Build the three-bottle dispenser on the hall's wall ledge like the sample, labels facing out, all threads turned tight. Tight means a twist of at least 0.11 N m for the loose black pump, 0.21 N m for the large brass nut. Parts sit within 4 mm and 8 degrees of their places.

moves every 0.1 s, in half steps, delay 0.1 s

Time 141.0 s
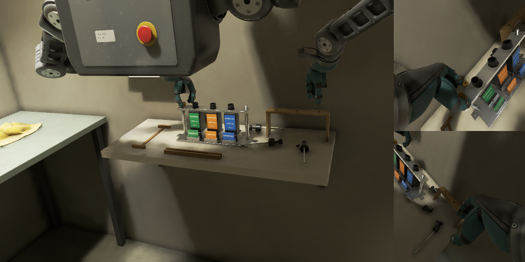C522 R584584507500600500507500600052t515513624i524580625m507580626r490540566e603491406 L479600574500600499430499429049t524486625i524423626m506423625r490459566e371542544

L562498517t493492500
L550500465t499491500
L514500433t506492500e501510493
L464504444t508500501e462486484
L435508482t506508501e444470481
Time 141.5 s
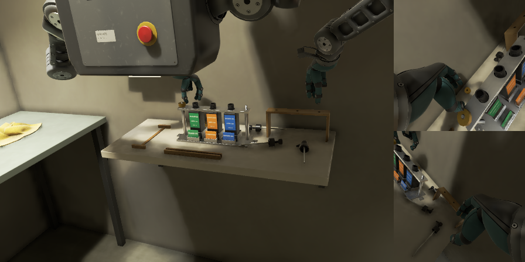C522 R584584508500600500507500600052t515513624i524580625m507580626r490540566e603491406 L487599577500600500430500429040t508478623i524423626m506423625r490459566e378545546

L446506532t499512502
L482504565t492510501
L531498556t492501500
L562496517t494493499
L549500463t499493500
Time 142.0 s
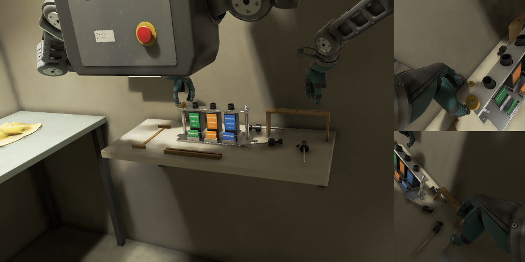C522 R584584507500600500507500600052t515513624i524580625m507580626r490540566e603491406 L479600580499600500430499428055t516493625i524423626m506423625r490459566e374542546

L512502433t506493500
L470504441t511498501
L447504469t515508503
L455506513t513521505
L483506540t510533507e500484511
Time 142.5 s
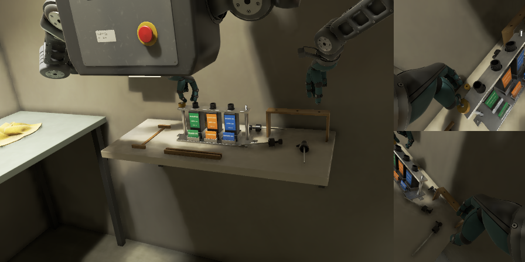C522 R585584508500600501507499600052t515513624i524580625m507580626r490540566e603491406 L481600575501600501430501429020t511457618i524423626m506423625r490459566e372543544

L522506534t506538506
L548508505t502534502
L542508457t502524500
L512506429t506517499
L467506436t512517500
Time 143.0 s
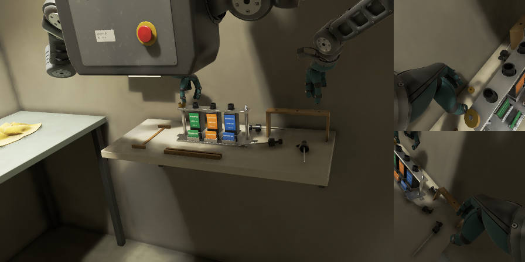C522 R584584508500600500507500600052t515513624i524580625m507580626r490540566e603491406 L485600581499600501430500428049t512487624i524423626m506423625r490459566e378545547

L439510461t516525500
L445514509t511534501
L474518540t504541501
L517522534t499543501
L539524505t493538499
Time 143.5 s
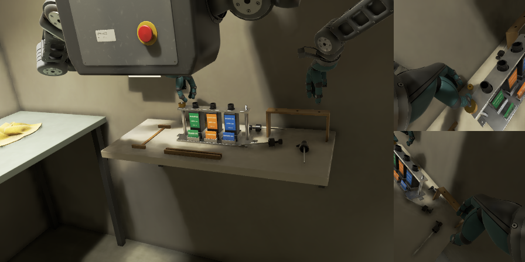C522 R585584507500600500507500600052t515513624i524580625m507580626r490540566e603491406 L481598578502600501430502429033t531471621i524423626m506423625r490459566e373541545

L529524457t487528498e528522503
L499520428t489519498
L455520437t494516497
L428520466t500521497
L437520515t500527499
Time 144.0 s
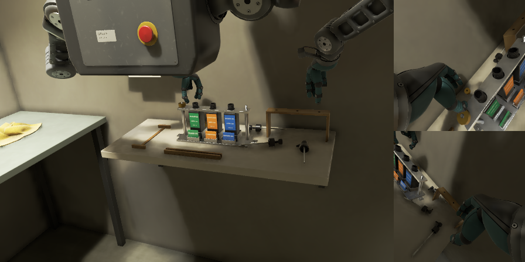C522 R585584508500600501507499600052t515513624i524580625m507580626r490540566e603491406 L486598575501600501430501429038t516476624i524423626m506423625r490459566e376544546

L467522549t494530501
L520524546t489522501
L548524514t486513501
L537522460t479499500
L505522426t486489500e495516485
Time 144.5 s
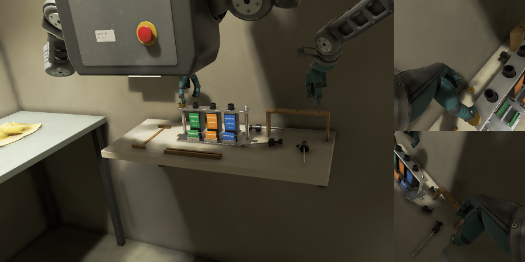C522 R584584507500600500507500600052t515513624i524580625m507580626r490540566e603491406 L486598581500600498431498428065t525503622i524423626m506423625r490459566e379544548

L455522437t492489499e448488475
L419522466t504499502i500505500m500504500
L433520486t505496504
L466520493t501505504m500504500
Lt502499502
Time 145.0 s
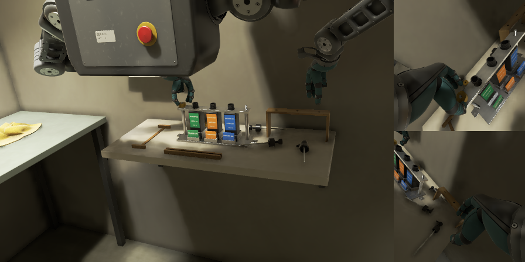C522 R584584507500600500507500600052t515513624i524580625m507580626r490540566e603491406 L477600571499600499430498428044t513485623i524426626m506426625r490459566e370541544

Lt502497501
Lt501499500m500499500
Lt501494499i500503499m500502500
Lt501492498i499504499m500504499r500500498
Lt501492499i499506499m500505499r500500497
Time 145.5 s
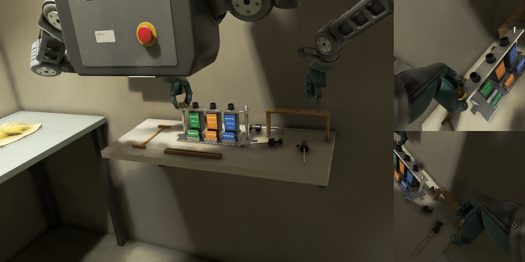C522 R584584507500600500507500600052t515513624i524580625m507580626r490540566e603491406 L477600570500600500430500428038t515481624i524428625m506427625r490459566e369541543

Lt500497501i500503501m500504501r500500501
Lt499499501i501502501m500503501
Lt499499501i501503501m500503501
Lt499496500i500505500m500505500
Lt500495500i500506500m500505500
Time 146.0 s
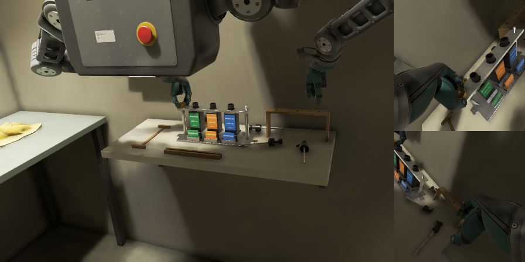C522 R584584507500600500507500600052t515513624i524580625m507580626r490540566e603491406 L477600570500600500430500428027t515475624i524433626m506433625r490459566e369541543

Lt500495499i499504499m500502499
Lt502482495i498509497m500507497r500500498
Lt503471489i497515494m499513494r500500497
Lt504467486i497518493m499516492
Lt505467486i497519493m499516492r500500497
Lt505468487m500516493r500500497
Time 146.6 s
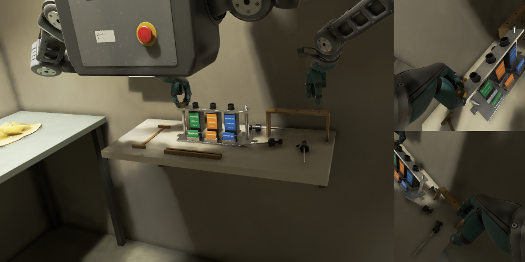C522 R584584507500600500507500600052t515513624i524580625m507580626r490540566e603491406 L477600570500600500430500428020t514471624i523436626m506436625r490459564e369541543

hold
Lr500500497
hold
L498498501500502500500
L498498501500510500500r500499497
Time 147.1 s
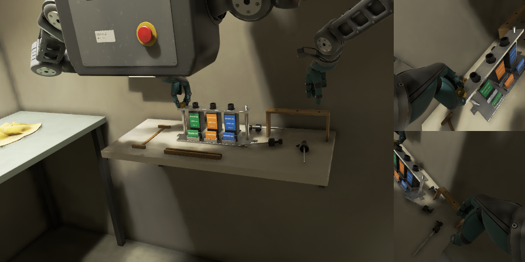C522 R584584507500600500507500600052t515513624i524580625m507580626r490540566e603491406 L477600570500600500430500428020t514471624i523436625m506436625r490459559e369541543

L500498500500518500500
L500498500500522500500
L500498500500522500500r500499499
L499498498500522500500
L501500497500524500500
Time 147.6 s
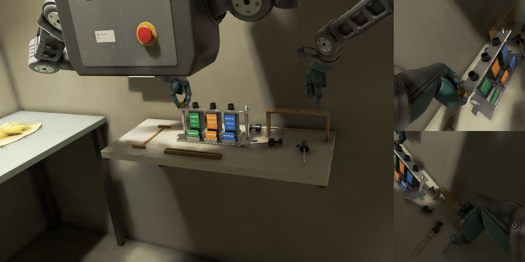C522 R584584507500600500507500600052t515513624i524580625m507580626r490540566e603491406 L476600571500600500420500440020t517471624i523435626m506437625r490458556e367538544

L501500497500524500500
L501500497500524500500t498468486i498520493m500513494
L500500496500524500500
L500500496500522500500
L502500495498516501500t495468487m500511495
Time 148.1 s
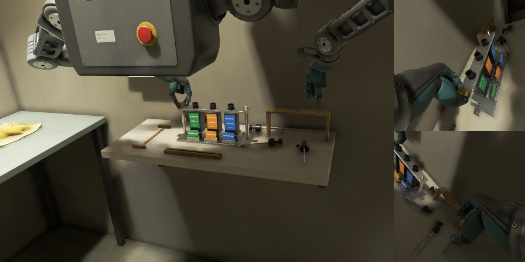C522 R584584507500600500507500600052t515513624i524580625m507580626r490540566e603491406 L476600571500600501409500458019t521471624i522434626m506439624r490457556e366535545

L501500493498512501500
L501500493500510500500t493469487i499522492
L499500498500498500500
Lt491469487
hold
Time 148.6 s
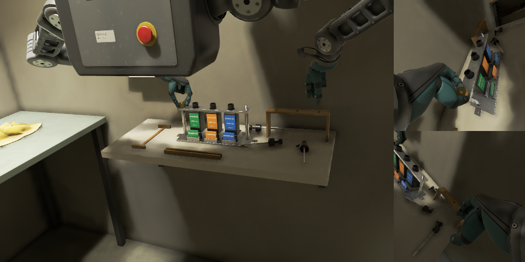C522 R584584507500600500507500600052t515513624i524580625m507580626r490540566e603491406 L476600571500600501407500464019t521470624i525434626m506439625r490457556e366534545

L502500499i496520493
hold
Lt497475491i496516495m500509496
Lt497490497i498506498m500504498
Lt500501500i500499500m500499500
Lt500503500i500497500m500497500
L500500500500502500500t499504500i500495500m500495500
Lt497508500i499492499m500490500r500501504
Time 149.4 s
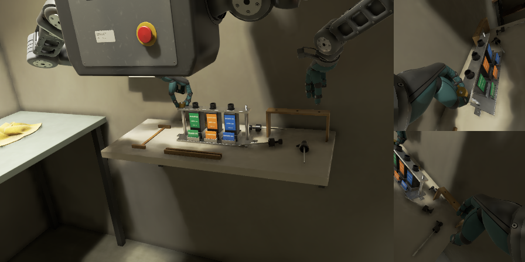C522 R584584507500600500507500600052t515513624i524580625m507580626r490540566e603491406 L476600571499600500407500463023t520473624i526433626m506437625r490457556e366534545

Lt496506500i499495499m501489500r500502506
Lt497503500i499498500m501494500r500502507
Lt498500500i499501500m500499500r500501505
Lr500500504
hold
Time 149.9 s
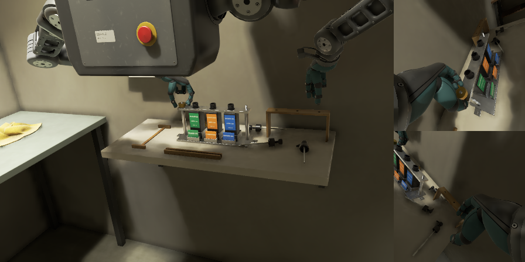C522 R584584507500600500507500600052t515513624i524580625m507580626r490540566e603491406 L476600571500600500407500464038t516480624i525427625m506426625r490460563e366534545

hold
L500484500
L499464498
L500444500
L500436500
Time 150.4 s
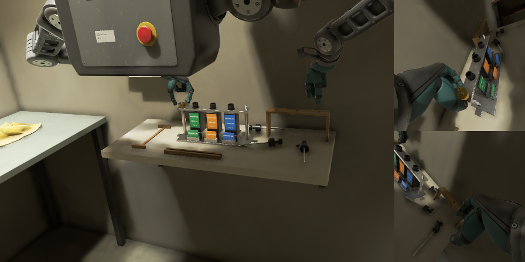C522 R584584507500600500507500600052t515513624i524580625m507580626r490540566e603491406 L476597571499600501407500464037t516479624i524428625m506427625r490459566e366532546

L500444500
L500460500
L500480500
L500494500
hold
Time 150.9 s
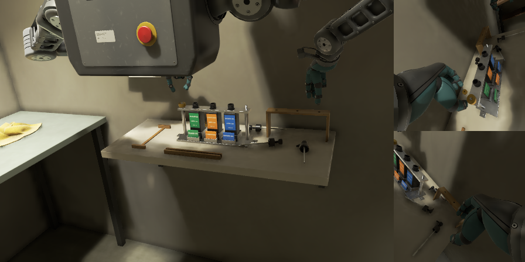C522 R584584507500600500507500600052t515513624i524580625m507580626r490540566e603491406 L476585571499600501407500464037t516479624i524428625m506427625r490459566e364528547

hold
B500496500
B500483501
B500467502
B500456502
B500453502
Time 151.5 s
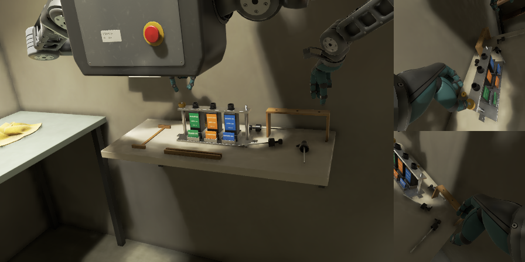C522 R590584505500600500506500600052t515513624i524580625m507580626r490540566e609491404 L482584569499600500407500464037t516479624i524428625m506427625r490459566e370528543

B500459502
B500473502
hold
L495498502
hold
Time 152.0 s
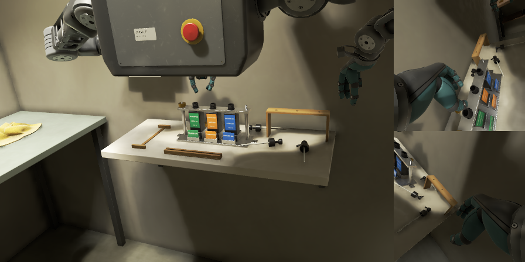C522 R607584498500600500506500600052t515513624i524580625m507580626r490540566e626491397 L498585561500600500407500463036t516479624i524428625m506427625r490459566e386528536

hold
hold
hold
R485508511500500504500 L506504504500492500500t499503500i500497500m500497500
R468518523500500511500 L514510511500484500500
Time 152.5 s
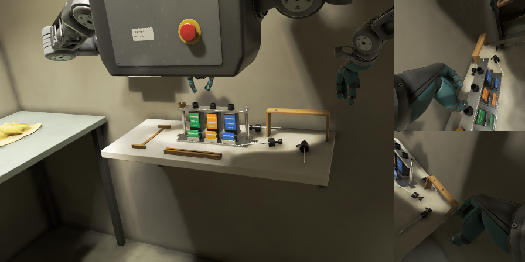C522 R605584499500600500506500600052t515513624i524580625m507580626r490540566e625491398 L497584562499600500407500463036t516479624i524428625m506427625r490459566e385528536

R448528536502498519500 L520516520500474500500
R432536545502498523500 L523522523500468500500t500501500
R424540551501498526500 L526526525500464500500
R421542554499498529500 L529524527502462499500
R421544554501498528500 L531524526502460499500
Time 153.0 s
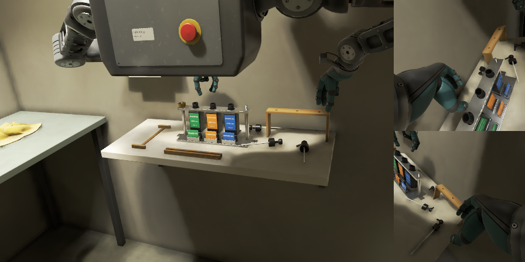C522 R590592508482598501504500600052t515513624i524580625m507580626r490540566e628510405 L502589566499600500419499442042t515482624i524425625m506424625r490459566e392536538

R419544553501500528500 L528526525500460500500
R419544553501500528500 L528526525500462500500
R421542554501498528500 L526524525502462499500
R425542553503498527500 L522524525502462499500
R431540548502498525500 L515526524500462500500
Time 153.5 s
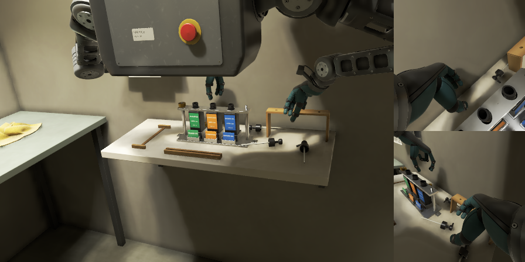C522 R567603523457590500502501600052t515513624i524580625m507580626r490540566e624536418 L510596573499600500445500416042t515482624i524425625m506424625r490459566e406547539

R451536532501500517500 L508526523500462500500e539522500
R473532518501500508500e486524523 L503526523500462500500e535518500
R490520507502500504500 L498524521502462499500
L491524519502462499500
L484526518500462500500
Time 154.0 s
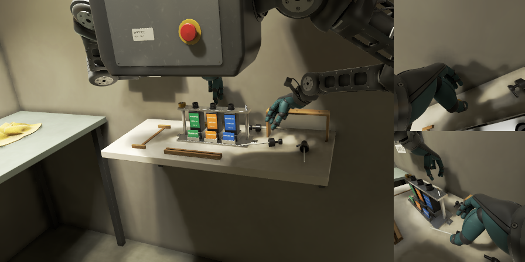C522 R555611531445584501501500600052t515513624i524580625m507580626r490540566e619546427 L512603580500600500478500402042t515482624i524425625m506424625r490459566e416553538

L477526517500462500500
L470526517500462500500
L465526515500460500500
L463526516501460502500
L465524515500462500500e508508494
